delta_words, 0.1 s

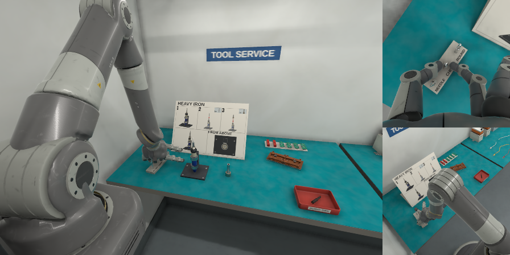R -202 549 791, -10 82 57, 99 0 17, 15, tips 0 -20 176, 30 124 158, 0 18 178, -30 125 157. Base. Camera 590, -2 43 90, 100 5 0

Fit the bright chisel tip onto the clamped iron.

R right 0 close 8t500505500i500501499m500495500r500500500 B500500500
